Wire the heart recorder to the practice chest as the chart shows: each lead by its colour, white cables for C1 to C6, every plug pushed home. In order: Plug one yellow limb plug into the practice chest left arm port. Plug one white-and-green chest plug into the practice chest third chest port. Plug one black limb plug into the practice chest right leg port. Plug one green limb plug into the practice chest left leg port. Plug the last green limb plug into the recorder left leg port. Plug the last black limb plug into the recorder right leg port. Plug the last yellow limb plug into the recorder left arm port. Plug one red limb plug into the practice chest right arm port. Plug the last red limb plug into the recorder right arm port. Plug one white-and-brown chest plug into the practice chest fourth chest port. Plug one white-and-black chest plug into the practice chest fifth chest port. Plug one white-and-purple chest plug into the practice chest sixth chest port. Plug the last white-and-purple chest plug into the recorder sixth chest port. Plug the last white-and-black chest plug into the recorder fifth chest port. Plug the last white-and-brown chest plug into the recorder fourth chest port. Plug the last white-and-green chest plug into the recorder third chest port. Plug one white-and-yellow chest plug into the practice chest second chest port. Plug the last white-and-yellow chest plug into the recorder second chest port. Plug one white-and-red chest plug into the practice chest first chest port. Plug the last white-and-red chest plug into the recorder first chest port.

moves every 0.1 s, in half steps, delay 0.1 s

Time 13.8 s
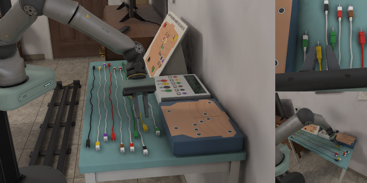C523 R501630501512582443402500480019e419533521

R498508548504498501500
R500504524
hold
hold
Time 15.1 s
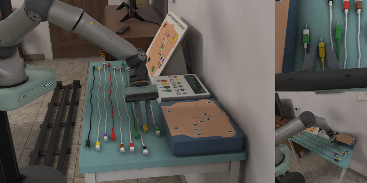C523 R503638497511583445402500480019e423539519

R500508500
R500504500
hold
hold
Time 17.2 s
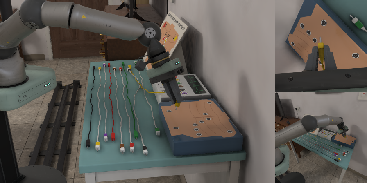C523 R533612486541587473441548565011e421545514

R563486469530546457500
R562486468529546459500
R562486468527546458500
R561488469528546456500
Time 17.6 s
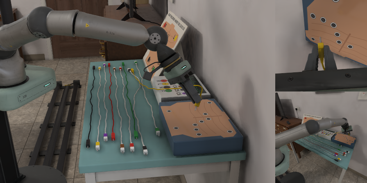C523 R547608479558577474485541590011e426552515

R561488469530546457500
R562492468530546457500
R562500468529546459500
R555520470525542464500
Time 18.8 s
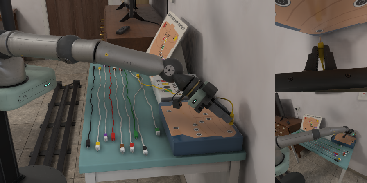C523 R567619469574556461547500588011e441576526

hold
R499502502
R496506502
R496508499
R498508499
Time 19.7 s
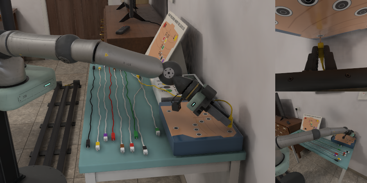C523 R567622469574556461547500589011e440577525

R499512502
R497516500
R497518500
R497520500
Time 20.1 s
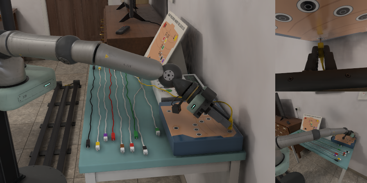C523 R567623469574555461546500589011e440578525

R497518500
R497522500
R497526500
R499530502
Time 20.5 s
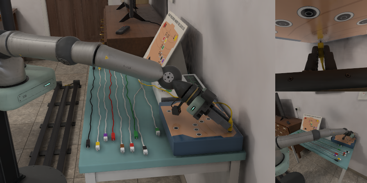C523 R567624469575554461546500589011e440578525

R499534502
R501502498500500500500
R500502500500500503500
hold
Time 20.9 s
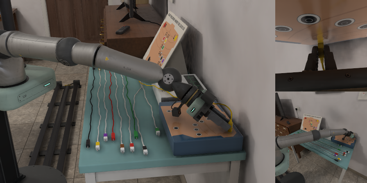C523 R567625469574554461546500589011e441578525

hold
hold
hold
R498502499502500501510
R497504500502500501508
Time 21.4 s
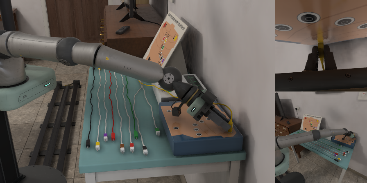C523 R567625469574555461546500589016e441579525

R499500502
R493486507
R480472511499500502500
R465448515494494508500
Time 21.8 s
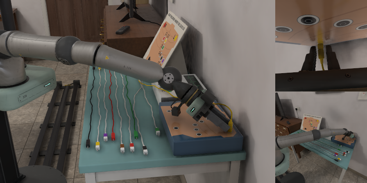C523 R565623470574555461546500589019e438570523

R458430522490484518500
R454420527482474529500
R452424530474464540500
R449452535471456548500
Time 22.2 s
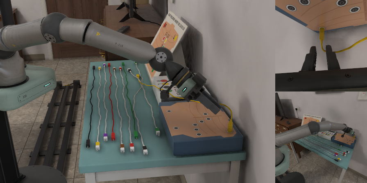C523 R556609474569563465532517593019e429551519

R444484539469454551500
R444508541467454550500e479470495
R444518541467454550500
R444524539469454551500
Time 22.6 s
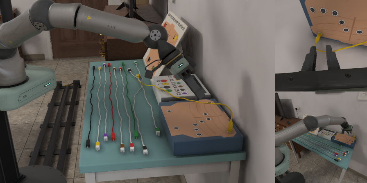C523 R544606482554578468489544589019e424543518

R445524540469454551500
R446522538469454551500
R449522538467454550500
R448524539467454550500
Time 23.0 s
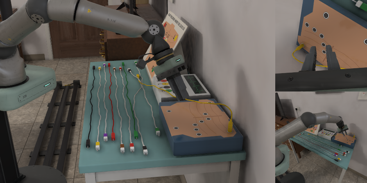C523 R530611491532587462437550560019e424538522

R445522537467454550500e505482521
R445526537469454551500e508486520
R447532534467456550500e512488525
R453546528468456549500
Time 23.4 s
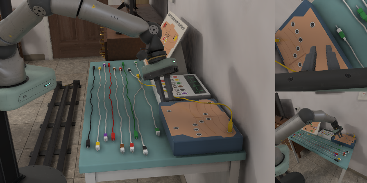C523 R519616498517585450409534526019e425534527

R461560521468458549500
R477562508474466540500
R491554499483476527500
R497534493491486513500
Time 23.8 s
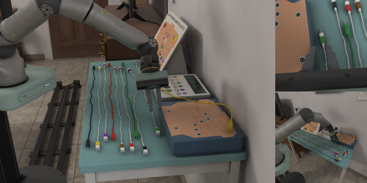C523 R512630501507576435400502492019e431538531

hold
hold
hold
R503504482
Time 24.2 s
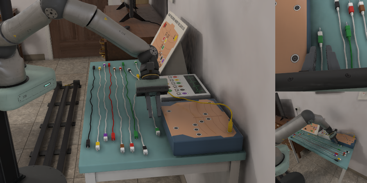C523 R512632501508575434401501489019e432539531

R503510465502502501500
R501516457e499524477
R502520460
R502522472
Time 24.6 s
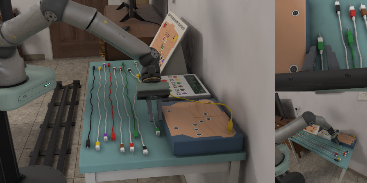C523 R512634493506575434400500490019e432543527

R502522487
R501520496
R500516497
hold
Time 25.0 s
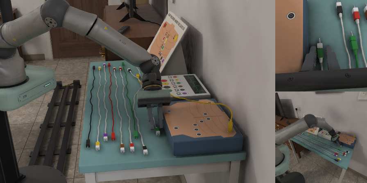C523 R513639491506575434400500490019e433546527

R500502500
hold
hold
R500500500500500500481
hold
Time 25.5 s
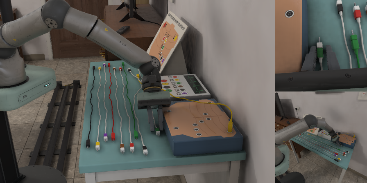C523 R513639490507575434400500490018e433546527

hold
hold
R500492500
R500476500
R502448501506508495500
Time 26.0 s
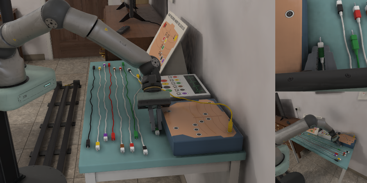C523 R513638490507575434400500490011e432545527

R504416501517520483500
R511400498525530471500e460456484
R518398498531536466500e461466480
R527412497535540464500e471482482
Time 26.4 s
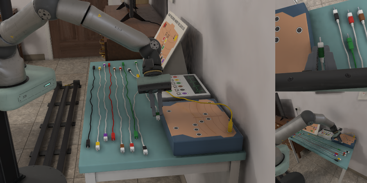C523 R515620491509583444402516508011e425536524

R536432498536544459500e483498483
R544452497536544459500
R547464496536542459500
R547474496537544458500
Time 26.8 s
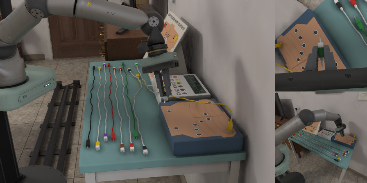C523 R523605490520591465419536547011e422537521

R545480495537544458500
R545482492536542459500
R545484492537542458500
R542486493537544458500
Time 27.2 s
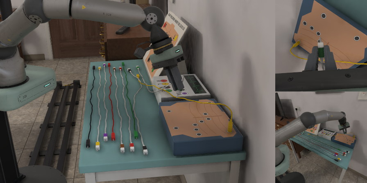C523 R534601489543589483458537583011e421540517

R540484492537544458500
R541492494536544459500e483508478
R539502493536544459500
R536522494532538461500
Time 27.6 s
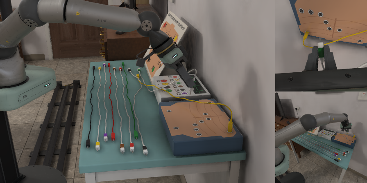C523 R543599487564576488499517599011e418542513

R528548495526530470500
R518566495518522478500
R508570499508512489500
R503562500503504495500
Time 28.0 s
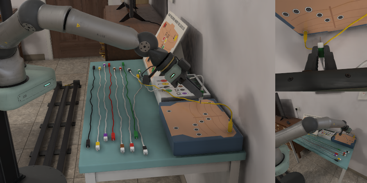C523 R548610486573566486517502599011e420546512

R502550501501502498500
R500532500501502498500
hold
R498502499
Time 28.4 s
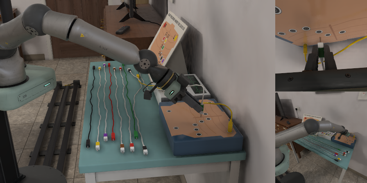C523 R548619486574565486519500598011e421548512

hold
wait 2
R502502497
R503506495
R504510498
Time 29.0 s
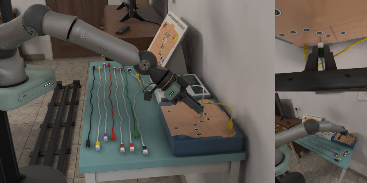C523 R548620486574565486519500598011e422549512

R502510501
R500512500
R500512500
R500510500
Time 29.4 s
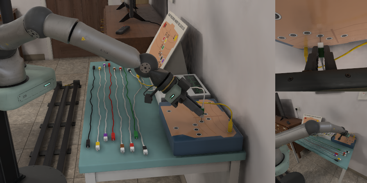C523 R548622486574565486519500598011e422551512

R500512500
R500514500
R500516500
R500518500
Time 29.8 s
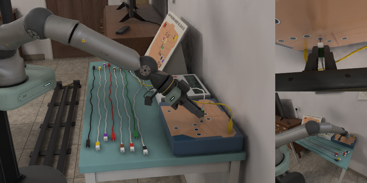C523 R548623486575565486519500598011e423551512

R500518500
R500522500
R500526500
R500528500
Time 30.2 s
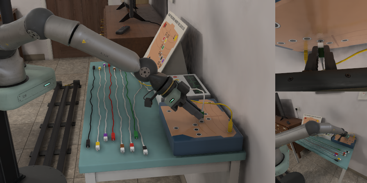C523 R548624486576564486519500598011e423552512

R500528500
R500530500
R500534500
R501504498500500503500
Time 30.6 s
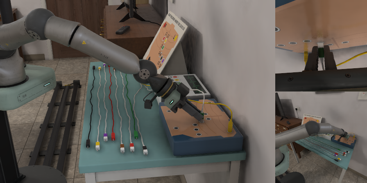C523 R548625486576563486519500598011e423552512

hold
R501504498500500503500
hold
hold
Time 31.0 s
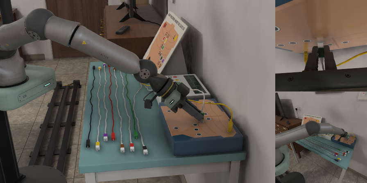C523 R548625486575564486519500598011e423552512

hold
R500500500500500500500
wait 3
R500500500500500500510
R500500500500500500508
hold
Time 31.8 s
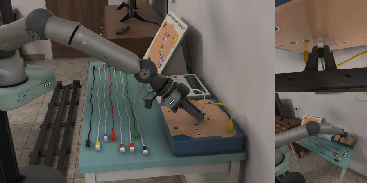C523 R548625486576564486519500598019e423552512

hold
R497498500
R489488502500500503500
R476470503498498506500
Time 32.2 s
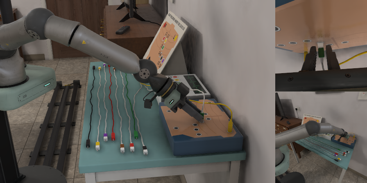C523 R547624486575565486519500598019e422550512

R467446506493494510500
R458426507487486515500
R451416507478476524500
R439422503470468535500
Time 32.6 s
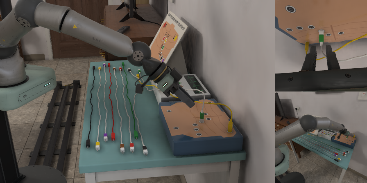C523 R537607487566574486504515599019e414538512

R419454504464462541500
R399488505462458544500
R388512502462458544500e455456505
R388522502462458544500e459458510
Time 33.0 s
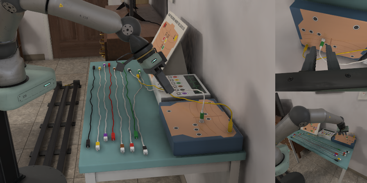C523 R517604488548585481471536588019e404527513

R390526501461458546500e467458519
R392524500461460546500e473456525
R394524501461460546500
R392524500461458546500
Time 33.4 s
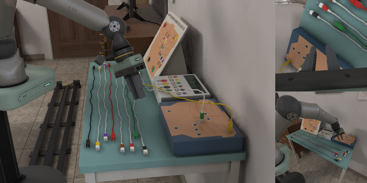C523 R491610488525590463429543556019e397517518

R391526502461458546500
R392526500461460546500e484464537
R392528500461460546500e489472534
R396538498462460544500e498480528
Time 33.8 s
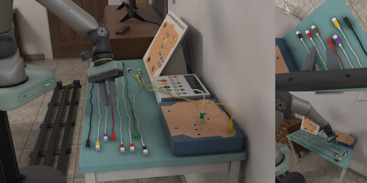C523 R469615488512582445407529523019e393509527

R416556495463460542500e521506505
R442572489465464539500
R474568489475474529500
R495550494486484517500
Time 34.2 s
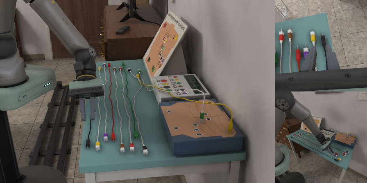C523 R456630485508568427400502491019e400513525

R500526497493494507500
hold
R500500500500500500500
R500500500
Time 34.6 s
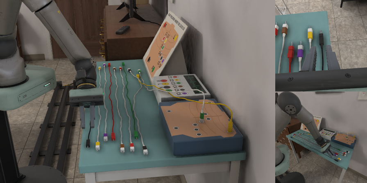C523 R456632485508567426401500490019e403516524

R501502496
R501504481502500501500
R503510465
R503514458
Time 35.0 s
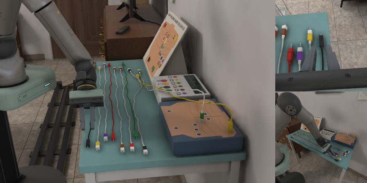C523 R457633481507567426401500490019e403517522

R503518461503500500500
R501522474
R499524487
R501520496
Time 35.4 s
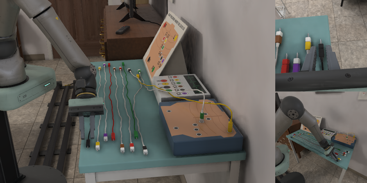C523 R457637475507568427401500490019e403521518

R501514498
hold
hold
R500500500500500500481
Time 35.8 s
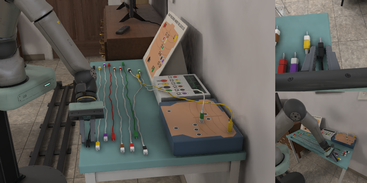C523 R457639475508568427401500490019e404523517

hold
hold
hold
hold
R500490500e493496500
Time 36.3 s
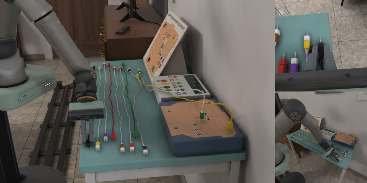C523 R457639475507568427401500490011e404523517

R500474500e485484507
R511446505507508493500e475464522
R530418514517520483500e466450535
R544400521523528474500e462448537
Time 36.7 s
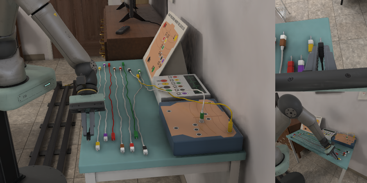C523 R461625477507573432400509500011e399515522

R555398526529534469500e464458531
R567410530534538465500e474476516
R578428535536542462500e487494501
R583450539539544459500
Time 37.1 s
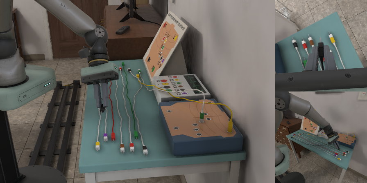C523 R477606484511587451412531535011e393510526

R583470539540544457500
R581478538540544457500
R578482535539544459500
R576484534539544459500
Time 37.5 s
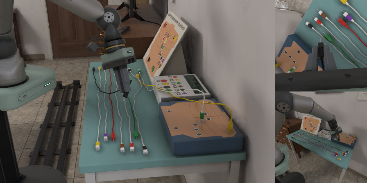C523 R492602492524592470437539568011e396513522

R575486533539544459500
R573484532537544458500e506516485
R572486533538544456500
R571492535540544457500
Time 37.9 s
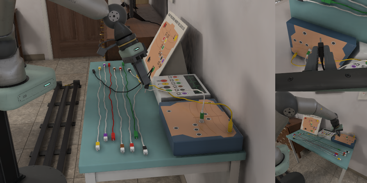C523 R509598499546588485477528593011e398516520

R572498536539544459500
R561520531533538464500
R543552523524528473500
R524572512514516483500
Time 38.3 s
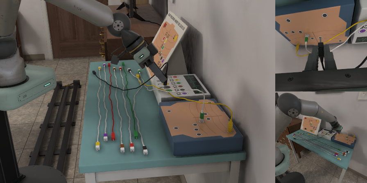C523 R523605506565575490511503599011e404518522

R508576503509508491500
R501564498503504495500
R501550498501502498500
R500530500500502500500
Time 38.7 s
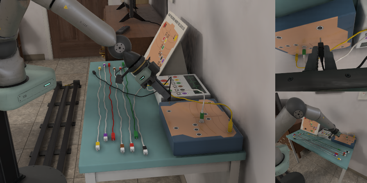C523 R524617506567573491514500599011e411522523

R498512499
R499502502
hold
R500500500
R500502500
R503506500
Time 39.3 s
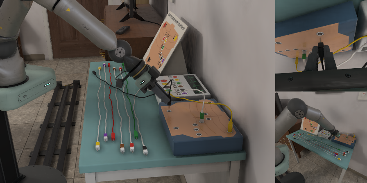C523 R523619506567573490515500599011e412522524

R503508500
R500510500
R500512500
R500512500
